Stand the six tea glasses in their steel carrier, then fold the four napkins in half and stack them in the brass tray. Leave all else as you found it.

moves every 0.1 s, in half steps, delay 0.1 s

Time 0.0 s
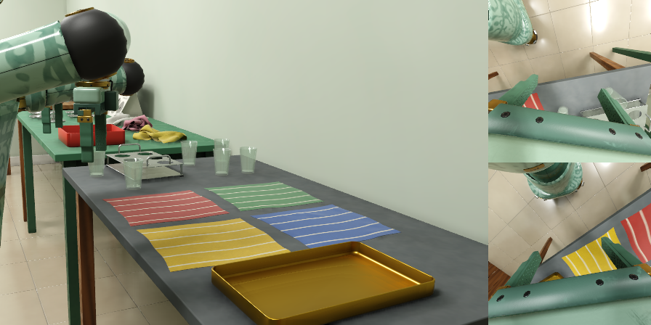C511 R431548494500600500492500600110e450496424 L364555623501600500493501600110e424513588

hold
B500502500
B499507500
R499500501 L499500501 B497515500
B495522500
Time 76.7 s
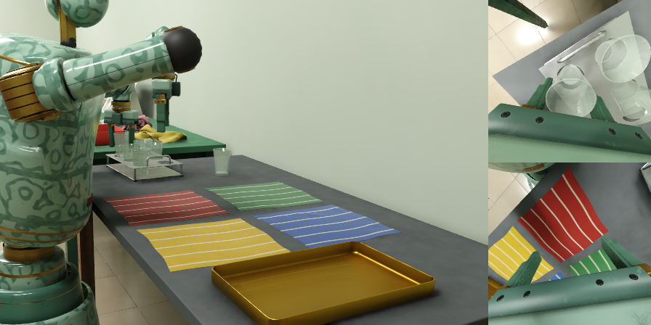C511 R448548593500600500493500600110e467496523 L394580704500600500598500481061e327542682

L499510499
L500510500
L500510500
L499510499
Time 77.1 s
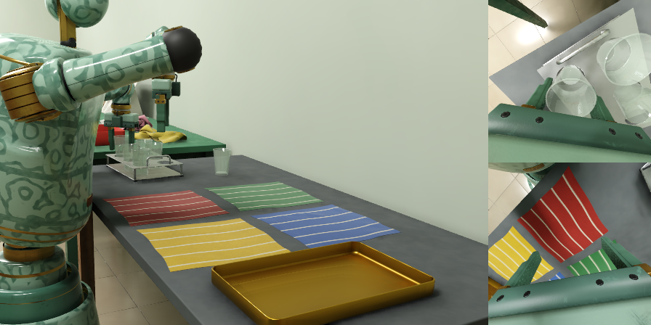C511 R448548593500600500493500600110e467496523 L394582704500600500598500481061e327544681

L499510499e497498497
L500510500e497494500
L500508500e500498500
L500508500e499500499
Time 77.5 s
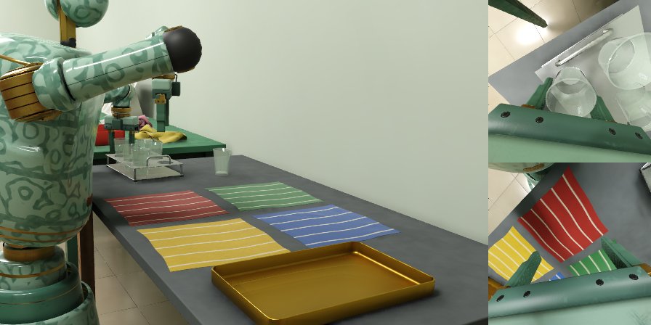C511 R448548593500600500493500600110e467496523 L394585704499600500598500481061e327544681

L499510499e497498497
L499512499e496502496
L500498500
L500498500
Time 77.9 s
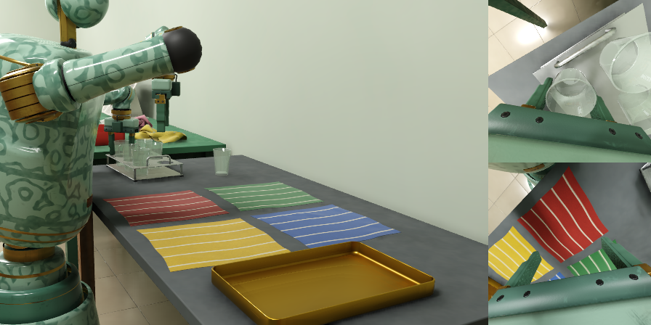C511 R448548593500600500493500600110e467496523 L394587704500600500598500481061e326544680

hold
hold
hold
hold
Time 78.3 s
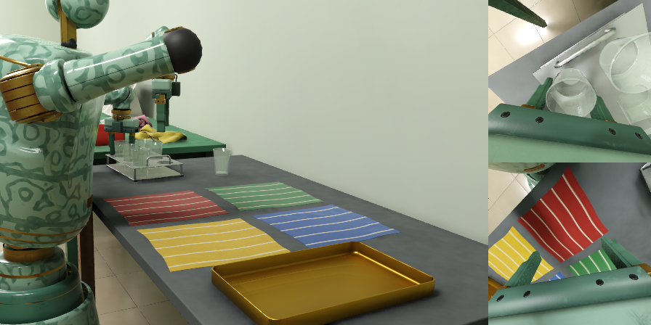C511 R448548593500600500493500600110e467496523 L394587704500600500598500481061e326544680

L499498499500500500527
L499500499
hold
hold
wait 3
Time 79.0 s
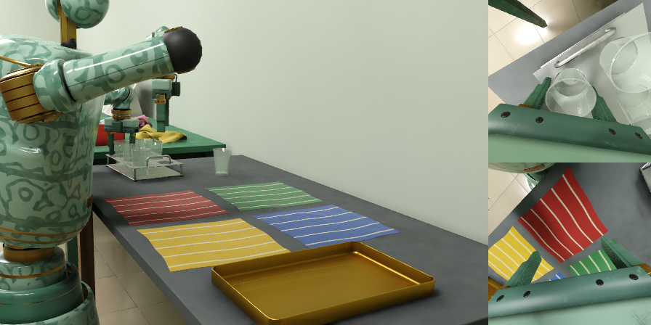C511 R448548593500600500493500600110e467496523 L394587704500600500598500481082e326544680

hold
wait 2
L500478500
L499456501e497468511
L499432501e496452516
